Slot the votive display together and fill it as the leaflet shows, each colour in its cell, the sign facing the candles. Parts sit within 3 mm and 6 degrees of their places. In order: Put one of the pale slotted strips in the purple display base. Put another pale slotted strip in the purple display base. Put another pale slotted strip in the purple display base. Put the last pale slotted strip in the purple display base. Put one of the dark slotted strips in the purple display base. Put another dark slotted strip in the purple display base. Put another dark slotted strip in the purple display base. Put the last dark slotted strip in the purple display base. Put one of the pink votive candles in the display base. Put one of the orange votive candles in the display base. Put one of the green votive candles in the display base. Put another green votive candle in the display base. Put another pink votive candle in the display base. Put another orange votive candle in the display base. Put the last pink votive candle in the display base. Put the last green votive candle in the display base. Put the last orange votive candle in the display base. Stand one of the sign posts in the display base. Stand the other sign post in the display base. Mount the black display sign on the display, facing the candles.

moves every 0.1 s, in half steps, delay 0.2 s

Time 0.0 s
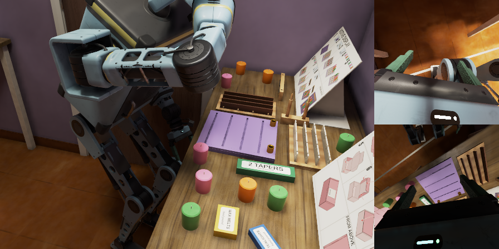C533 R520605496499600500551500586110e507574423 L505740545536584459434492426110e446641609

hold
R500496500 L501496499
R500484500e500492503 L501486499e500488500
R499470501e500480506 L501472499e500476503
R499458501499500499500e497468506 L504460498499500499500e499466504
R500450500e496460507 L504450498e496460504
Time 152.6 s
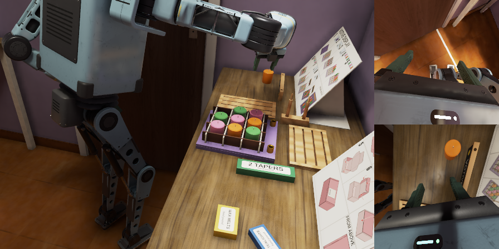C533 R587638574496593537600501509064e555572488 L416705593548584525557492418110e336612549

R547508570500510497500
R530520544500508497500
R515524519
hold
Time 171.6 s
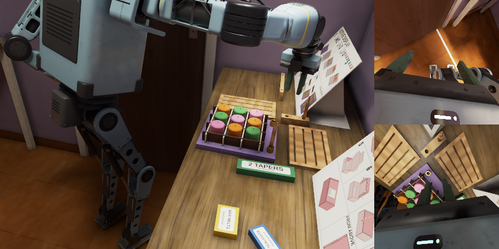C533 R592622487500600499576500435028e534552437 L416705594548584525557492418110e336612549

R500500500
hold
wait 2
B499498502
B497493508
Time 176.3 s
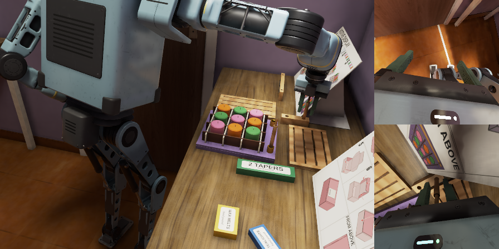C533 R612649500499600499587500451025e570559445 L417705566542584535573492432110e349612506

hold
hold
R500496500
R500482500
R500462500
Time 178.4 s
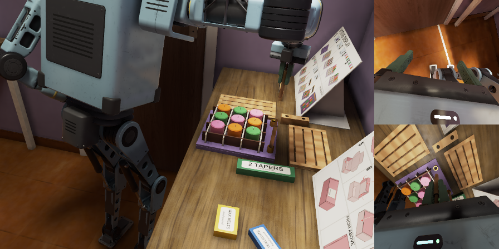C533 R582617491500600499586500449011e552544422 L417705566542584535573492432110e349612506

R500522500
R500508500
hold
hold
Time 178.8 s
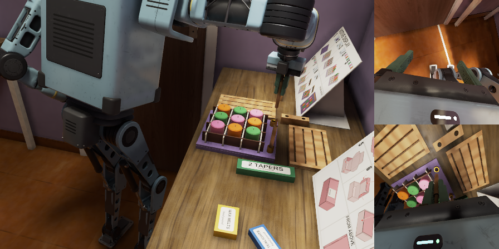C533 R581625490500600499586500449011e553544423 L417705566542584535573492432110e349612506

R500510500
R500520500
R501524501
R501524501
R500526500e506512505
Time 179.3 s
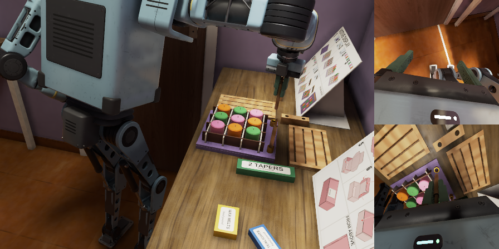C533 R581628490500600499586500449011e554544423 L417705566542584535573492432110e349612506

R500526500500500503500
R501524501
R500524500500500500500
R500522500
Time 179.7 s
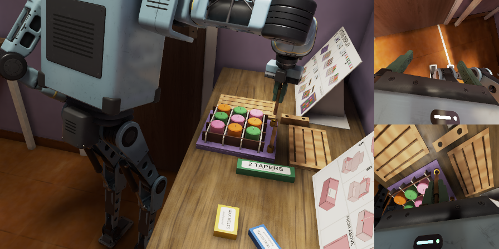C533 R581634491499600499586501449011e556547425 L417705566542584535573492432110e349612506

R500520500
R501516499
R501516499
R500514500
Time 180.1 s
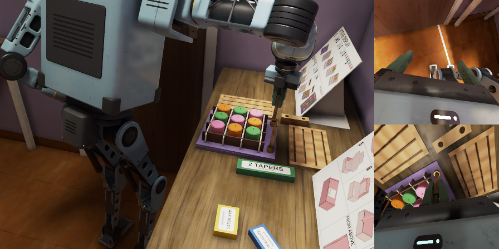C533 R581638490499600499586500449011e557547427 L417705566542584535573492432110e349612506

R499514501
R500516500
R500516500
R500516500
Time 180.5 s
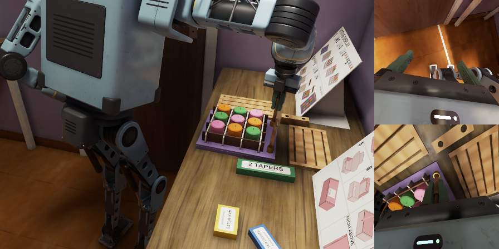C533 R581641490499600499586500449011e558548428 L417705566542584535573492432110e349612506

R500514500
R500508500
hold
hold
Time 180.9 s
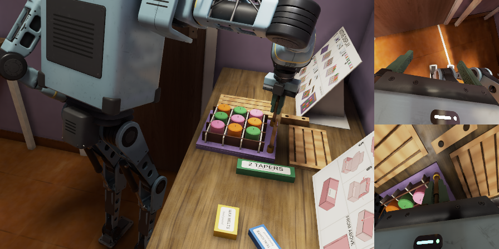C533 R581644490499600499586500449011e559548429 L417705566542584535573492432110e349612506

R500504500500500500517
hold
hold
hold
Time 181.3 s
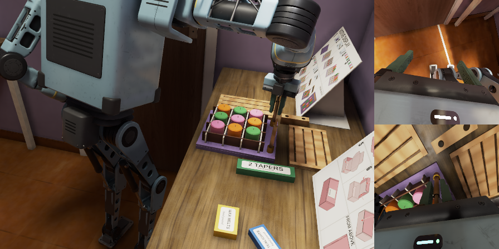C533 R581645490499600499586500449026e559548429 L417705566542584535573492432110e349612506

R500490500
R500472500
R500450500
R500428500
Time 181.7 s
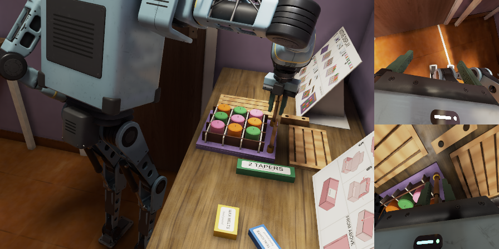C533 R581643490499600499586500449028e559548429 L417705566542584535573492432110e349612506

R499416510e481492480
R498414526500496500500e493502493
R498438552499492501500
R496474581499490501500
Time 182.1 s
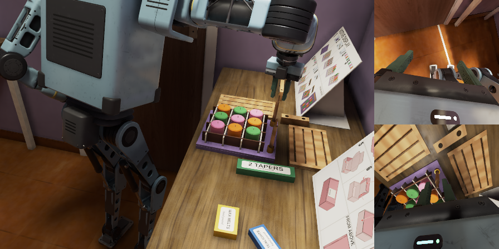C533 R581625493500600499587500450028e555546424 L417705566542584535573492432110e349612506

R497498601500488500500
R497506603500486500500
R495508605500486500500
R495506605500488500500
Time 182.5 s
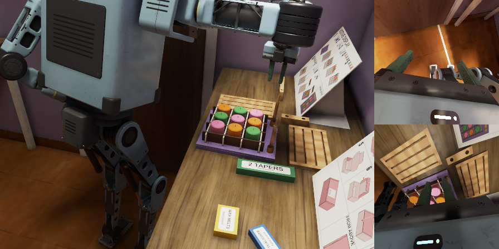C533 R580622510499600499590500457028e563550433 L417705566542584535573492432110e349612506

R497506601500488500500
R497506595500488500500
R496506581500488500500e523518576
R497502560501492499500
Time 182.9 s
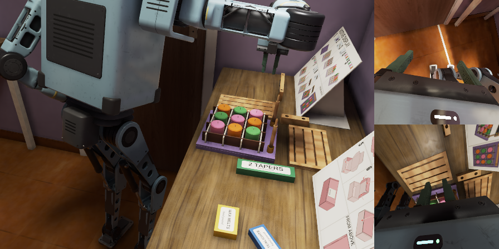C533 R579624534499600498594501466028e575561457 L417705566542584535573492432110e349612506

R498500534501496499500
R499502513
hold
hold
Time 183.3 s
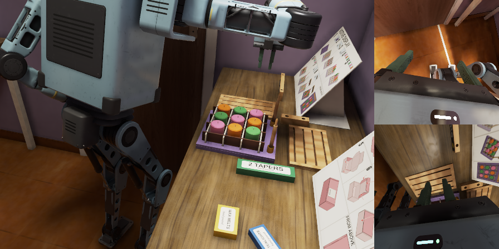C533 R578624543499600499595500470028e577562466 L417705566542584535573492432110e349612506

hold
B503498495
B510493481
B520485463
B527479449
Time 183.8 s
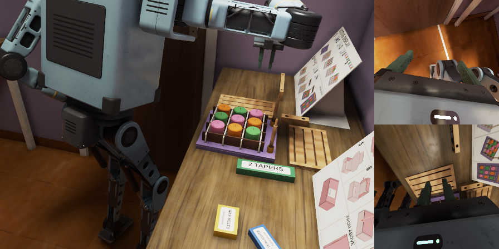C533 R579624541499600499595500469028e578562464 L419705566542584535572492431110e350612508

B530477445
B527479449
B520485462
B509493481
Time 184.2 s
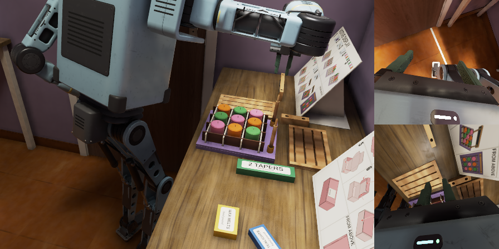C533 R594624528499600499590500457028e582562451 L438705573546584529563492422110e361612522

hold
hold
hold
hold
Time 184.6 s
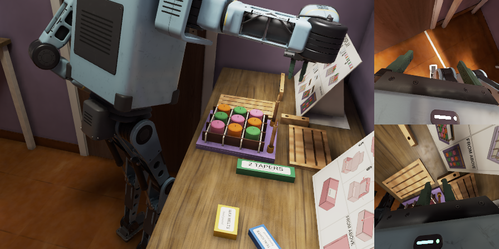C533 R601624518499600499587501451028e583562444 L448705575548584526557492418110e369612530

hold
hold
hold
R502504515500498500500
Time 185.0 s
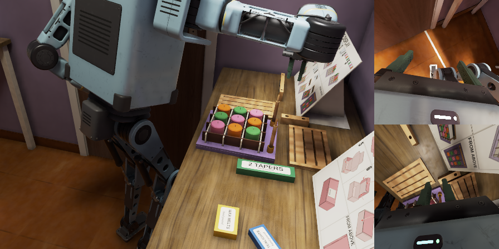C533 R601624519499600499587500451028e583562444 L448705575548584526557492418110e369612530

R507510537500496500503
R511518559500492500500
R513522575500490500504
R515524587500488500500
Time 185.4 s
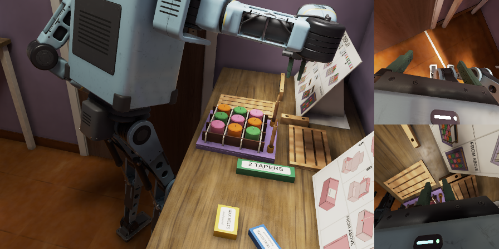C533 R601625522499600499588500452029e585563447 L448705574548584526557492418110e369612530

R516524591501488499500
R516526594501488499500
R516526594501488499504
R516526594501488499500
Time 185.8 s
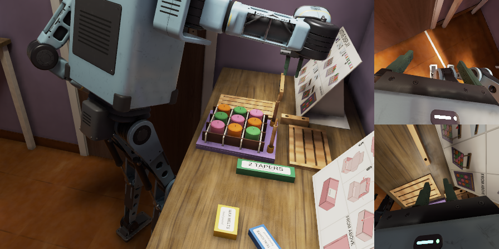C533 R605631542499600499592501461033e589569470 L448705575548584526557492418110e369612530

R518526593501488499500
R515532584500488497500
R511538570500490497500
R509540544
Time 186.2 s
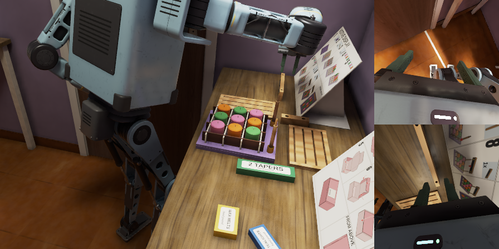C533 R608637562499600499595501469037e587573491 L448705575548584526557492418110e369612530

R505536518
R503520503
hold
R500500500
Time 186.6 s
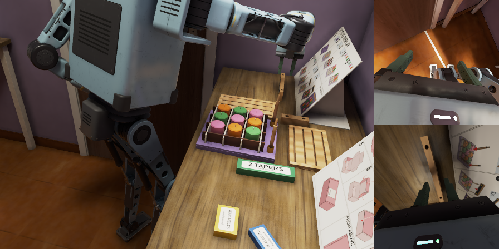C533 R609644570500600499596500472037e585576498 L448705575548584526557492418110e369612530

hold
hold
hold
R496518499500498503500
R493536499
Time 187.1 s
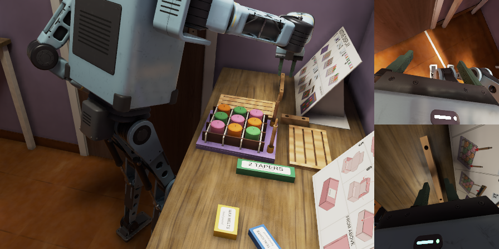C533 R609645570500600499596500472037e584576498 L448705575548584526557492418110e369612530

R493550499
R497552500
R497548500
R499534501
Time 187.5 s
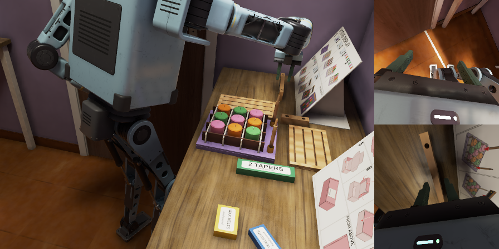C533 R608651570499600499596501473037e583579499 L448705575548584526557492418110e369612530

R500518500
hold
hold
R503498500500500500463
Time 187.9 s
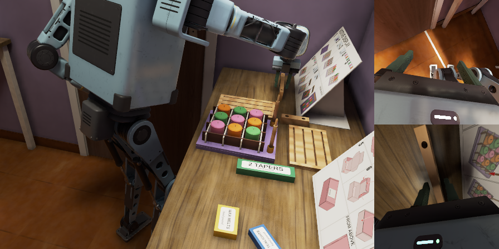C533 R607659570499600499596501473037e581583501 L448705575548584526557492418110e369612530

hold
hold
hold
R499496501
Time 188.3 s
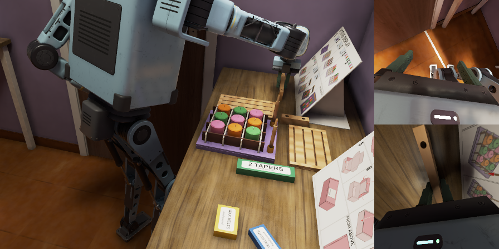C533 R608659570499600499596501473016e581583501 L448705575548584526557492418110e369612530

R497480500
R500458497
R497432486
R489418474
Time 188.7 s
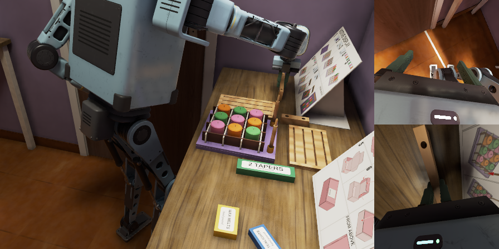C533 R607656570499600499596501473015e583581499 L448705575548584526557492418110e369612530

R481422447e527458427
R473438420
R470446406
R468446408
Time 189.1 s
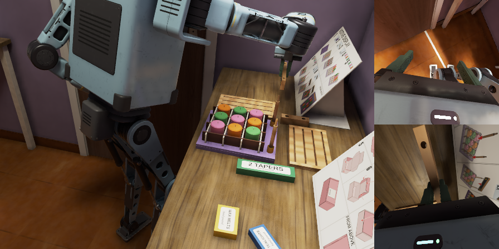C533 R606642564500600500596500473015e587574490 L448705575548584526557492418110e369612530

R468446408
R467446409
R468446408
R468448408
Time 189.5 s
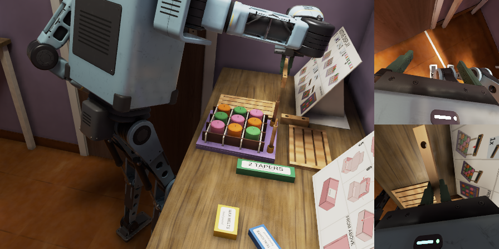C533 R600630545500600500596500473015e589568468 L448705575548584526557492418110e369612530

R468450405
R467456404
R467466401
R465476399
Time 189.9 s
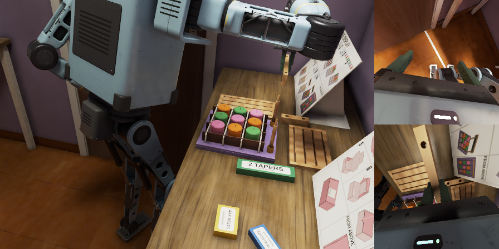C533 R592618522499600500596500473015e583560443 L448705575548584526557492418110e369612530

R465486397500500500500
R465494397
R465500397
R465502397e409466419
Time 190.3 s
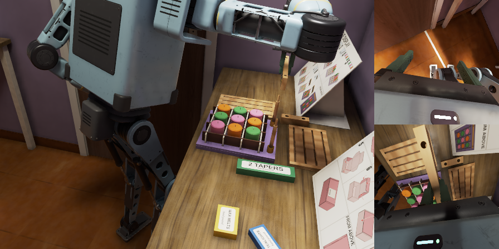C533 R585613501500600500596500473015e570553422 L448705575548584526557492418110e369612530

R467502401e402470423
R468502411
R476510434
R487518461
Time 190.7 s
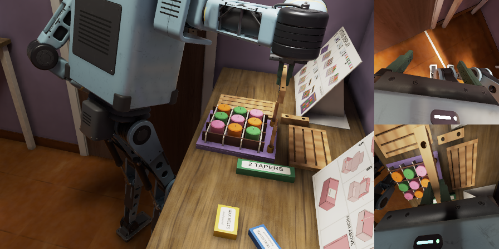C533 R578613479500600500596500473015e550546405 L448705575548584526557492418110e369612530

R497514483
hold
hold
hold
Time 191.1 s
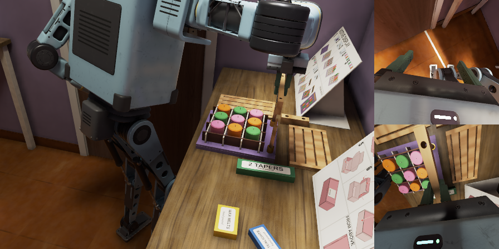C533 R576616471499600500596500473015e544544402 L448705575548584526557492418110e369612530

hold
hold
hold
R499500501
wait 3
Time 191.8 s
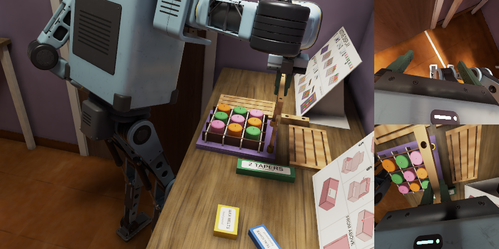C533 R576616471500600499596500473015e545544403 L448705575548584526557492418110e369612530

R501508499
R503518497
R504522498499500499500
R501520499
R500518500
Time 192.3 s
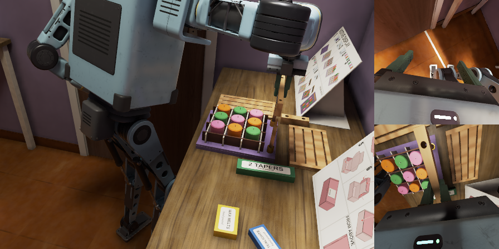C533 R576618471500600500596500473015e545544403 L448705575548584526557492418110e369612530

R500516500
R500514500
R500514500
R500514500
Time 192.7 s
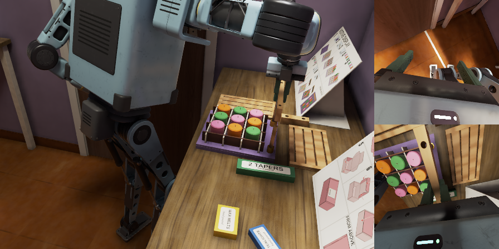C533 R576622471500600499596500473015e546544404 L448705575548584526557492418110e369612530

R500514500
R500516500
R500516500
R500514500
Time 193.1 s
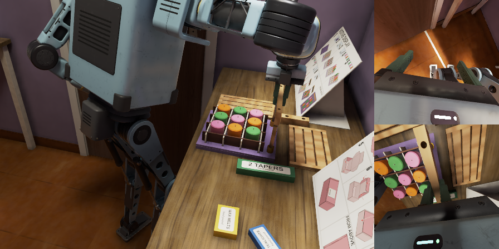C533 R576625471500600499596500473015e548544404 L448705575548584526557492418110e369612530

R500514500
hold
hold
R500502500
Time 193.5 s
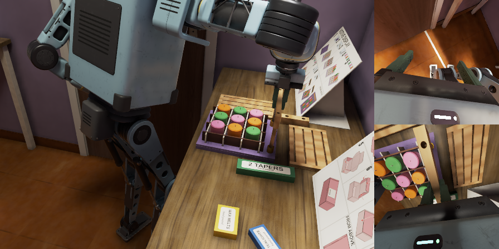C533 R576628471500600499596500473015e549544405 L448705575548584526557492418110e369612530

hold
R500502500500500500516
hold
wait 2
R500498500
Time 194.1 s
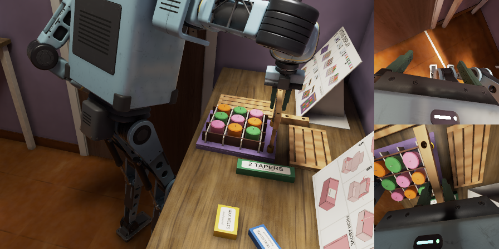C533 R576629471500600499596500473031e549545405 L448705575548584526557492418110e369612530

R500484500
R500466500500500500506
R500446500e480500489
R500430500500500500516e477502487
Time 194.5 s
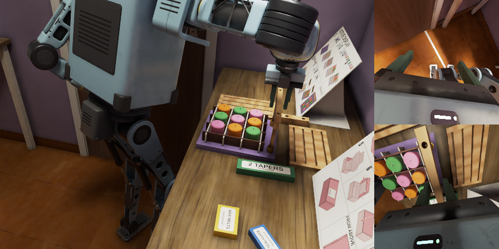C533 R576626471500600499596500473032e548544405 L448705575548584526557492418110e369612530

R499422499e480500492
R499424499500500500509e484498494
R500442500e493502499
R500458500
